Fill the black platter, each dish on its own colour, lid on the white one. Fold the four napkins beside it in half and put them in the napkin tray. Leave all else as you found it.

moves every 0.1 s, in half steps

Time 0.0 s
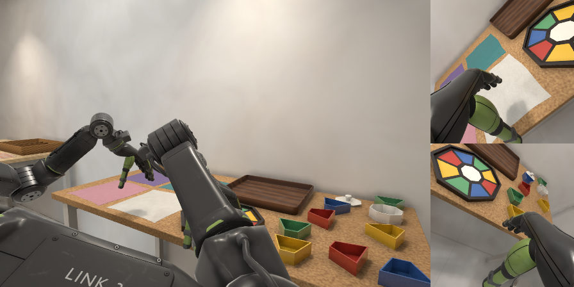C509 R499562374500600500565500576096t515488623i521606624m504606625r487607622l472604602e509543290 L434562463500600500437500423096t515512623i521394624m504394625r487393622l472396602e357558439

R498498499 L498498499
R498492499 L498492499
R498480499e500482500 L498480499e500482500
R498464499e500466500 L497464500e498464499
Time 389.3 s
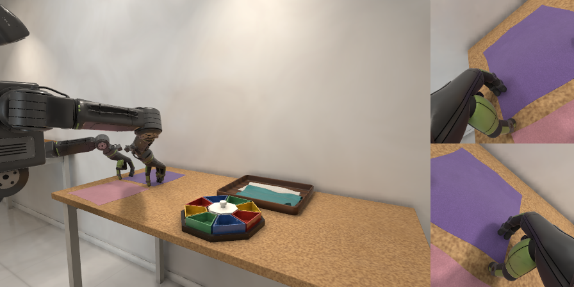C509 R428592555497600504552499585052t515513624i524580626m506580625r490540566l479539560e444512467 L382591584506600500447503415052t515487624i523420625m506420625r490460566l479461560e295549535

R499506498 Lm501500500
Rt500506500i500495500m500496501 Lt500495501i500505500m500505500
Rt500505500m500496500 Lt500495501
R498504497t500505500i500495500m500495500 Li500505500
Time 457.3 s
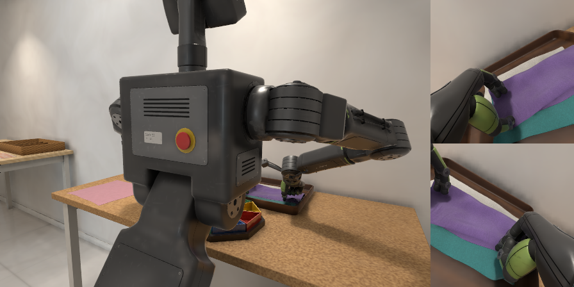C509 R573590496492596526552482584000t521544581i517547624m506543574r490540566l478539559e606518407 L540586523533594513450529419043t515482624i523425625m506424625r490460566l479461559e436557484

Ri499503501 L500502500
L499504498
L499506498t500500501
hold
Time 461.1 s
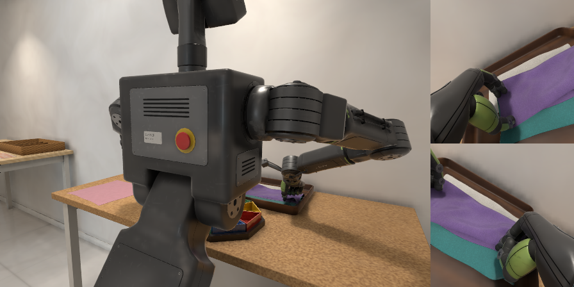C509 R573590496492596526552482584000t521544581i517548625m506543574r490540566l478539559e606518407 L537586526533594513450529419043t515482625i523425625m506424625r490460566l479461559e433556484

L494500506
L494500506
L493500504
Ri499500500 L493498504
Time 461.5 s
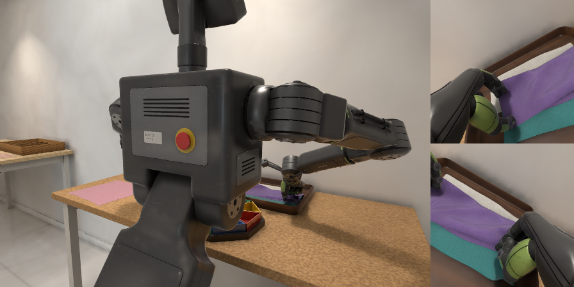C509 R573590496492596526552482584000t521544581i517548624m506543574r490540566l478539559e606518407 L536586527533594513450529419043t515483624i523425625m506424625r490460566l479461559e432556485

L493500504t497501500
hold
Ri500501500
L498500501
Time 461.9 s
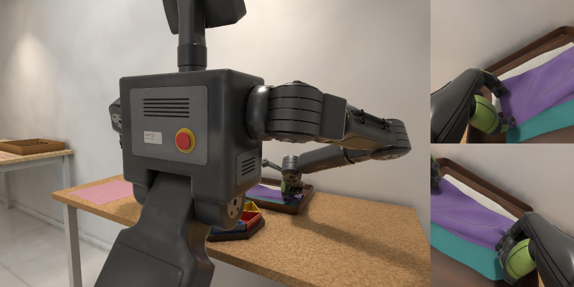C509 R573590496492596526552482584000t521544581i517548624m506543574r490540566l478539559e606518407 L535586527533594513450529419043t515482624i523425625m506424625r490460566l479461559e432555485

Ri499500500
R500502496i500498500 L498498501
R497492492 L497486499
R495478489i499500500 L498472497t498501500
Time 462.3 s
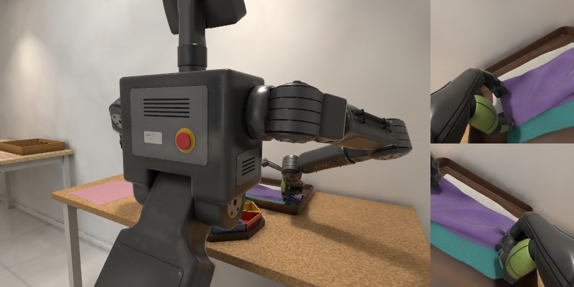C509 R573590495492596526552482584000t521544581i517547624m506543574r490540566l478539559e606518406 L535585528532594513450529418044t513483624i523425625m506424625r490460566l479461559e432555485

R493462485i500501500 L495458491500500500500t500500501
R492452479499500498500 L491452482499500503500t502499500
R493450469496502498500 L484452470498500508500
R496450463492502495500 L476458461497498511500
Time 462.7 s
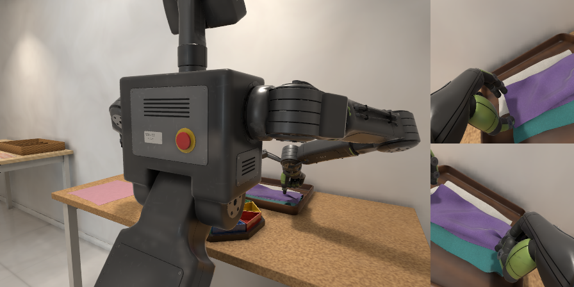C509 R572580490493597524552483583000t521544581i518546624m506543574r490540566l478539559e609513404 L532576523529595512449526418043t515482625i523425625m506424625r490460566l479461559e431553487

R496452460490502495500i500502501 L472460459497498511500
R496452460490500495500 L473460456497498514500
R496452460490500495500 L473462456497498514500
R497452462491502494500 L474464457497498514500e505482516
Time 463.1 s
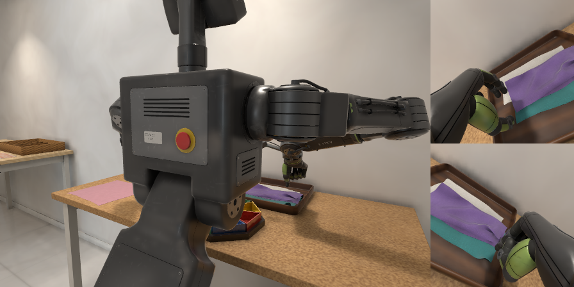C509 R571570482497598517552487584000t521544581i518548625m506543574r490540566l478539559e611505400 L526568514520597511449520417043t515482624i523425625m506424625r490460566l479461559e430550489

R497458464491502494500 L476466461497500511500
R497462469492500495500 L479470466497500511500
R499470475493500497500 L483476473498500508500
R497478480494500499500 L487482480499500506500
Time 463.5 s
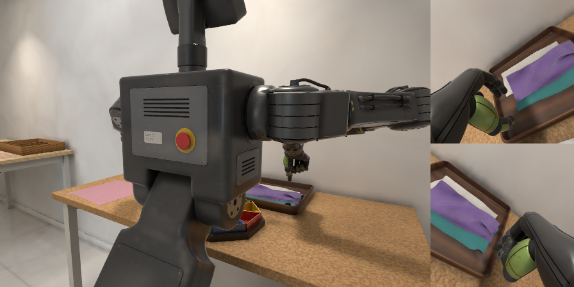C509 R571563476500599512553489584000t521544581i518548625m506543574r490540566l478539559e612499398 L522562507513599510448515416043t515482624i523425625m506424625r490460566l479461559e431548491

R498488489 L493490488498500504500
hold
hold
hold
Rt500500502i499503501m500500501
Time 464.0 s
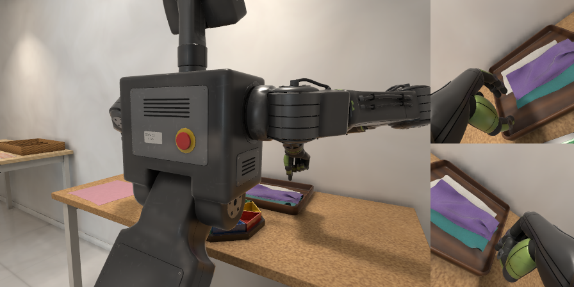C509 R571562475500599511553490585000t521544581i518548625m506543574r490540566l478539559e612498397 L521562506512599509447514416043t515482624i523425625m506424625r490460566l479461559e432547492

Rt499498518i499518504m499501512
Rt496481538i501537504m499513534
Rt495458540i502543501m499544547l501500500
Rt495449522i505539496m501557535
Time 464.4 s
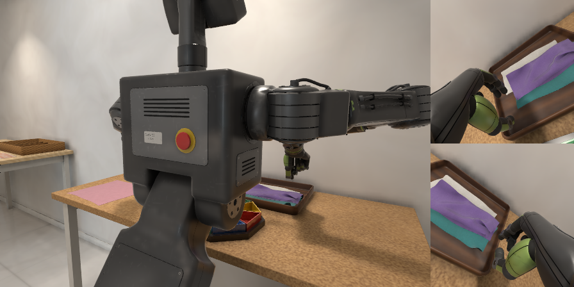C509 R571562475500599511552490585029t518526619i518582629m505558611r490540566l478539559e612498397 L521562506512599509447514416043t515482624i523425625m506424625r490460566l479461559e432547492

Rt498464505i505522496m501541515
Rt499483498i504511497m501524501
Rt500493498
Ri501502499
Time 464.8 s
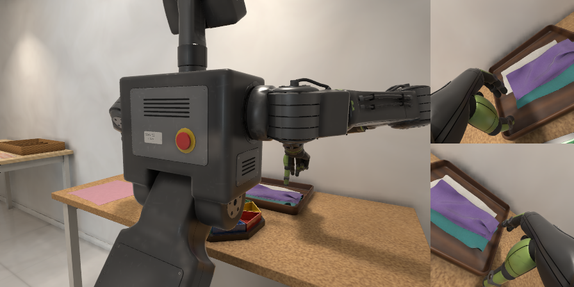C509 R571562475500599511552490585096t515490623i523604625m506604626r490540566l478538559e612498397 L521562506512599509447514416043t515482624i523425625m506424625r490460566l479461559e432547492

hold
R500498500t500512501i501493500m500493500
R500502507t500518502i501490500m500488500
R503504517t500516501i500490500m500488500
